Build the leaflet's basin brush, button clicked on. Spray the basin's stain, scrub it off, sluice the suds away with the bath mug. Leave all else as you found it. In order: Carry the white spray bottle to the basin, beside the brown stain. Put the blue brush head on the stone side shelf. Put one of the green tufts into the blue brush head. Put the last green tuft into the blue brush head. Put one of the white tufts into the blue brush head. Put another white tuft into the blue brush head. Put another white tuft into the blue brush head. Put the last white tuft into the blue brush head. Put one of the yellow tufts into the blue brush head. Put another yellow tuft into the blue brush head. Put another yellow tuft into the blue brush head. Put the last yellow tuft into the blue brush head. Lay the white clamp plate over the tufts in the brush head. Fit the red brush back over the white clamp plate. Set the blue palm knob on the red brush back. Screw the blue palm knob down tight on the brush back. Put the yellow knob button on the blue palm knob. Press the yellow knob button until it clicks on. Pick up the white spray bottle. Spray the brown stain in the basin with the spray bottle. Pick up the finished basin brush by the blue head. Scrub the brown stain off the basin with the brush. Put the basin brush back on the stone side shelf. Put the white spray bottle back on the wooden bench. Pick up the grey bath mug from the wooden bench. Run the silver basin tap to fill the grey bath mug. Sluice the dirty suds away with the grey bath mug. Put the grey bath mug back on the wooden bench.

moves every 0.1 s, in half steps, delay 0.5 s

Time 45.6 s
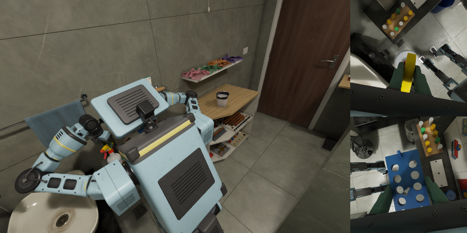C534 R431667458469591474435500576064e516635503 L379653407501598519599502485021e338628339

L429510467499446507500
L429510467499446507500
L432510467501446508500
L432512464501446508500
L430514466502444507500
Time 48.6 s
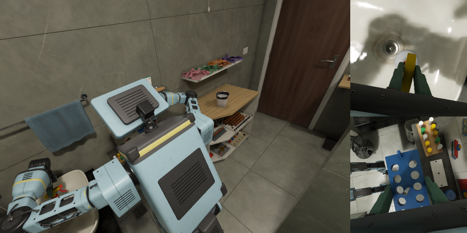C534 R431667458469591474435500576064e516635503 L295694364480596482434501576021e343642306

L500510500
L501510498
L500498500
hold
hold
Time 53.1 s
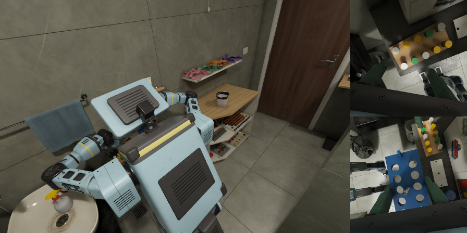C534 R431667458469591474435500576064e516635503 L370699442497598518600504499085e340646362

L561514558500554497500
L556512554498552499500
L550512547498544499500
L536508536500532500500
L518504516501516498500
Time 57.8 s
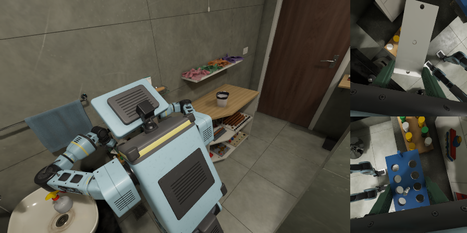C534 R412703472470591473434501576064e503654502 L365687430503598517598500478057e337641346

L426474442500470500500e508490448
L441476452500476500500
L468484473499486502500
L489496491499494502500
hold
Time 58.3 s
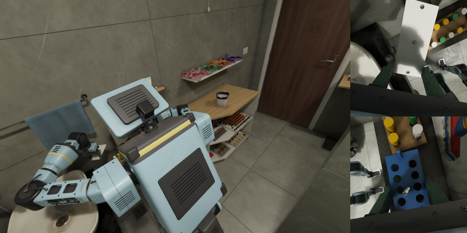C534 R407718476469591473435500576064e500660500 L340681414498599517599500512057e337639327

hold
hold
R500504500
R500508500
R500512500
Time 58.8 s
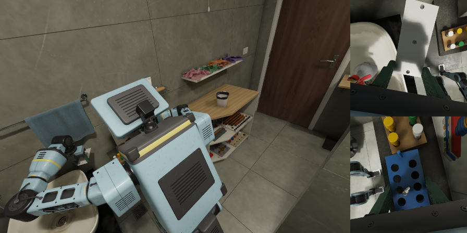C534 R407718476469591473435500576064e500660500 L329677406495599516596501527057e338638321

R500510500
R500510500
R500510500
R500512500
R500500500
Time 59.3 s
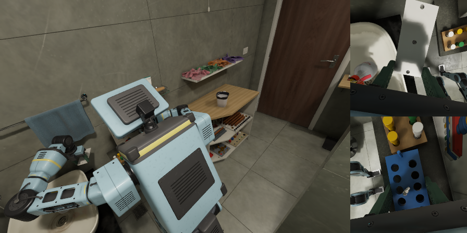C534 R407720476469591473435500576064e500661500 L329677406495599516596501527057e338638321

hold
hold
hold
hold
hold
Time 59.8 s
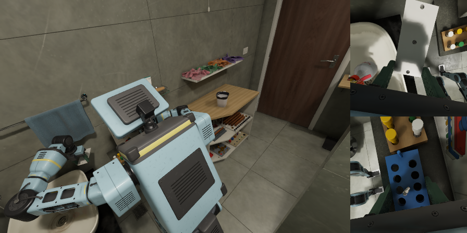C534 R407721476469591473435501576064e499662499 L329677406495599516596501527057e338638321

R500500500500500500522
hold
hold
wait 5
R503488502
R509460507
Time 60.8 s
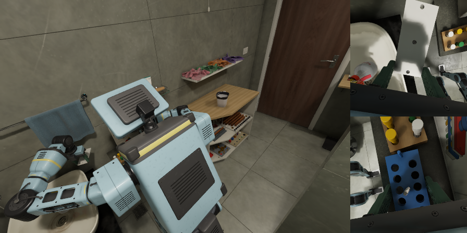C534 R407721476469591473435500576082e499662499 L329677406495599516596501527057e338638321

R516432512
R516414512
R498422503499506502460
R455456483496520505460e471480498
R419492464494532508460e443496488
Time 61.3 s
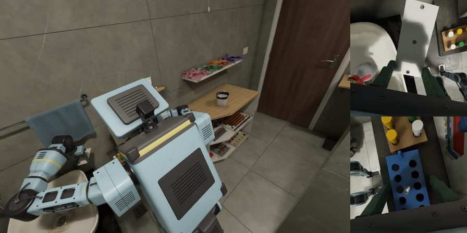C534 R408717476469591473435500576086e501660500 L329677406495599516596501527057e338638321

R405506456495538509466
R405506456495540509500
R405508456495540509500
R411508461495536509500
R423508465497530508500
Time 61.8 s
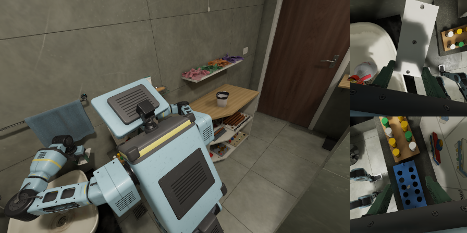C534 R401703474463590476445500584056e497654500 L329677406495599516596501527057e338638321

R443506473498524506500e453502476
R471502488499512504500
hold
hold
hold
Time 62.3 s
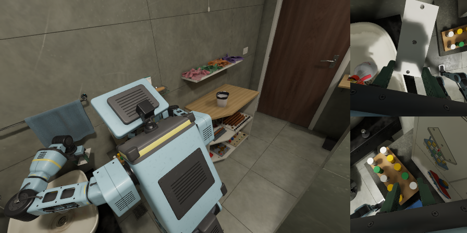C534 R377705464450586487476501597036e477657493 L329677406495599516596501527057e338638321

hold
R504524495
R508546493502500501500
R507552495
R504540498
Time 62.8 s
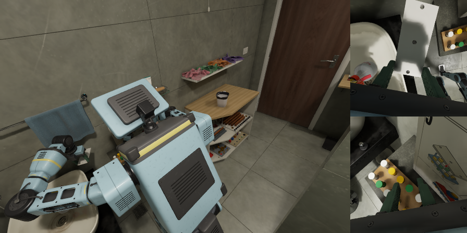C534 R373705462448585490482501598036e475657491 L329677406495599516596501527057e338638321

R501524498501500498500
R500508500
hold
R500500500500500500479
hold
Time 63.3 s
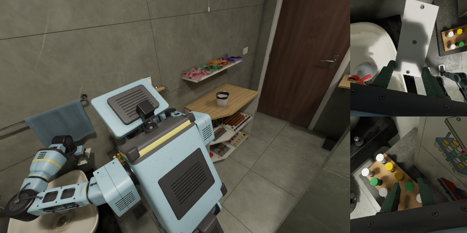C534 R374714461447584490482500598036e476662490 L329677406495599516596501527057e338638321

hold
hold
hold
hold
R500464500500500500495
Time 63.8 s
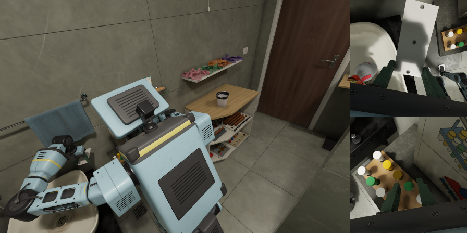C534 R374715461448585491482499598021e475662490 L329677406495599516596501527057e338638321

R503434502500504500500e504462511
R523436516500520500500e518462519
R543460529498536499500e536478523
R557480537499548502500e544490525
R562494541499552502500
R564502542498552499500
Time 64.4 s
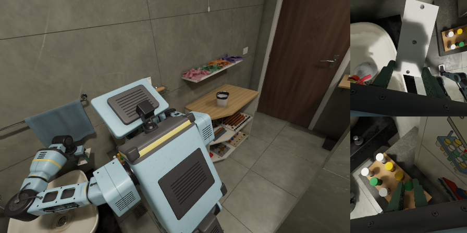C534 R374708461448585491483499599019e475659491 L329677406495599516596501527057e338638321

R564498542498554499500
R565502541500554500500
R565504541500552500500
R553512534500542500500e523504506
R538522522500530500500
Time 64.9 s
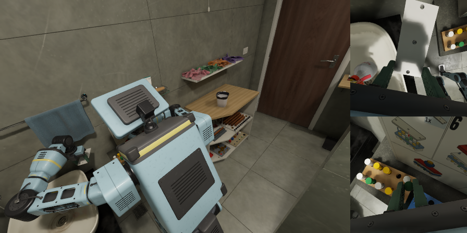C534 R389702471448585513525500597019e487656497 L329677406495599516596501527057e338638321

R520518510498516499500
R508508503498506499500
hold
hold
R496502502
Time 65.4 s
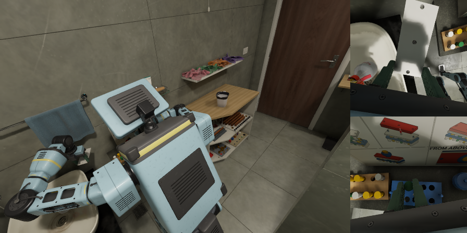C534 R404705480457584533562500579019e494658499 L329677406495599516596501527057e338638321

R495508503
R498516503
R499522502
R500524500
R500524500500500500510
R500514500500500500508
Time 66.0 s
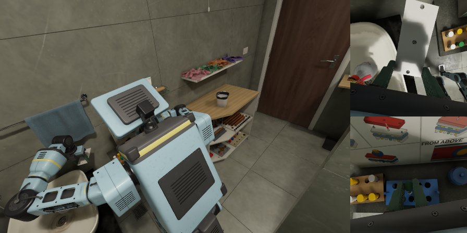C534 R405706481459585534564501577019e494659499 L329677406495599516596501527057e338638321

hold
hold
hold
hold
hold
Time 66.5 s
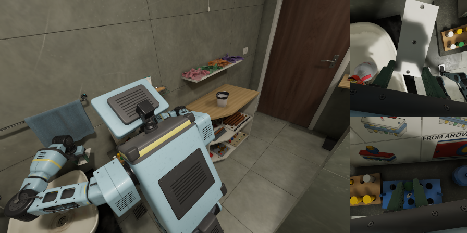C534 R404712481459585534564501577029e495662498 L329677406495599516596501527057e338638321

R498472496501498498509
R491446488500494497500
R468458463496482489500e455466493
R448488434493470479500e425474479
R438502421493464474500e413484468
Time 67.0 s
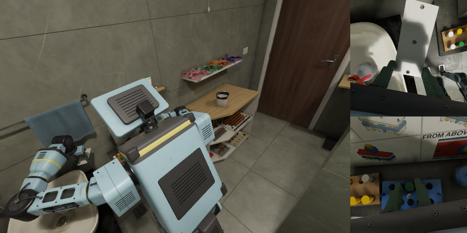C534 R404712481459585533564501577027e495662498 L329677406495599516596501527057e338638321

R436504419493462474500e412490459
R438502421493462477500e413488452
R439504422491462475500e414488445
R438502421491460475500e414490435
R439504422492462478500e417492427
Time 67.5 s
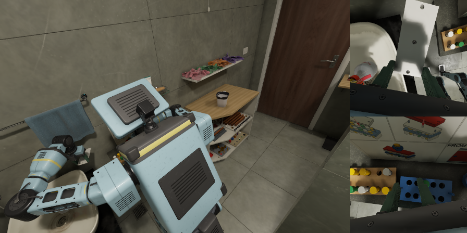C534 R395705469465591522547497588036e480656494 L329677406495599516596501527057e338638321

R449502432492468481500
R461502446495474483500
R476500469497484490500
hold
hold
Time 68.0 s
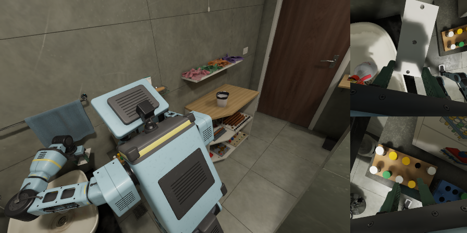C534 R378706448482598505512497599036e457653478 L329677406495599516596501527057e338638321

hold
hold
hold
R499522502
R498542503
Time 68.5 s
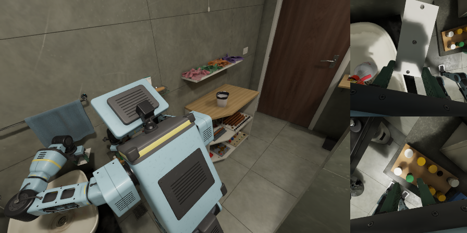C534 R372706440490599500499500600036e449652469 L329677406495599516596501527057e338638321

R498546503
R499538502
R500522500499500502500
hold
hold
R500500500500500500479
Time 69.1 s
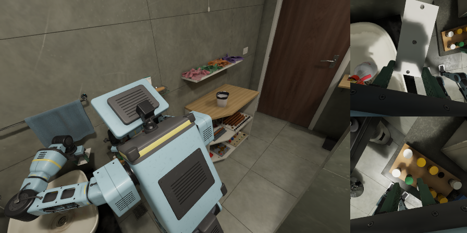C534 R372712441490599500499500600036e449656468 L329677406495599516596501527057e338638321

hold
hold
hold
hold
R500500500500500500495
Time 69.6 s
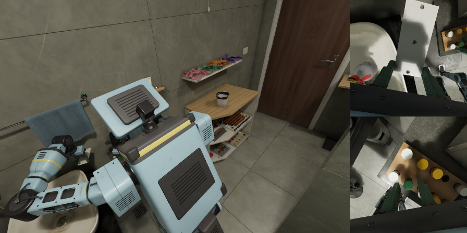C534 R372716441489599500499500600035e449658468 L329677406495599516596501527057e338638321

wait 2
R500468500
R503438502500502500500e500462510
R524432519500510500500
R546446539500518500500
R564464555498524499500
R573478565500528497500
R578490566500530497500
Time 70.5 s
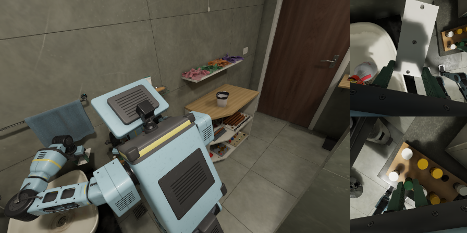C534 R372711441489599500499500600019e449654469 L329677406495599516596501527057e338638321

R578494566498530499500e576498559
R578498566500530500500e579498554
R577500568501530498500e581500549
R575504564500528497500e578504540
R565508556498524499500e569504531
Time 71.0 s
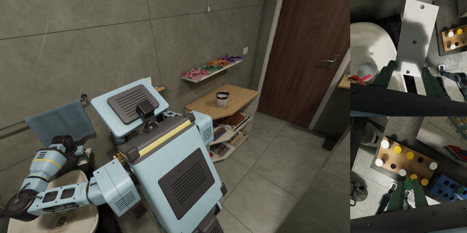C534 R387700453489599502519500598019e464651485 L329677406495599516596500527057e338638321

R540526536500516500500
R516542515
R503532502
R498512499500500500500
hold
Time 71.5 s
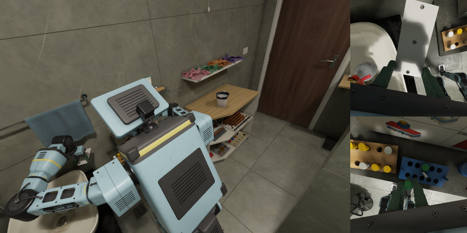C534 R407700471491599505545500589019e485651497 L329677406495599516596501527057e338638321

hold
R500510500
R500524500
R500530500
R500528500500500500510
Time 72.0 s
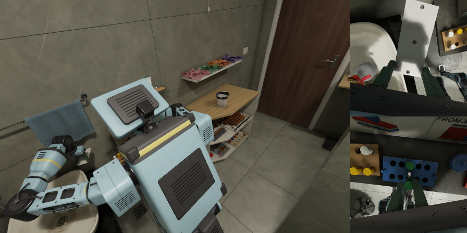C534 R411706474491599505549500587019e488654498 L329677406495599516596501527057e338638321

R500516500500500500508
R500506500
hold
hold
hold
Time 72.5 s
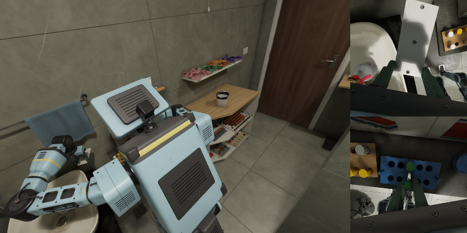C534 R411712474491599505549500587026e488657497 L329677406495599516596501527057e338638321

R500464500
R494434498500502500509
R459444491503514502500
R422480482505526507500e428484472
R399504479507532508500e412492457
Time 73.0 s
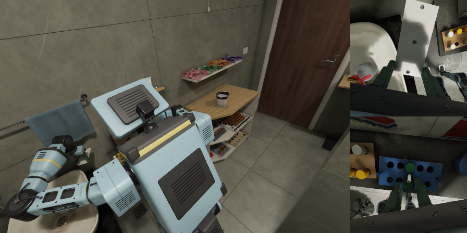C534 R411713474491599505549500587027e488658497 L329677406495599516596501527057e338638321

R396512480507534508500
R405514482507532508500
R423514485507526508500
R456508491503514505500
R485504496
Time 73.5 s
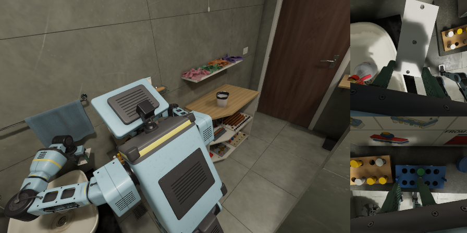C534 R397704471489599510563499578036e475653492 L329677406495599516596501527057e338638321

hold
hold
R500520503502500501500
R500542503
R500548503
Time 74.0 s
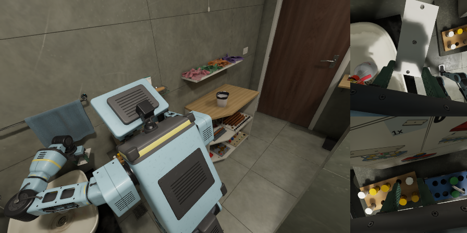C534 R381706468487598516576500565036e461654482 L329677406495599516596501527057e338638321

R499536502
R498520499499500502500
hold
hold
R500500500500500500479
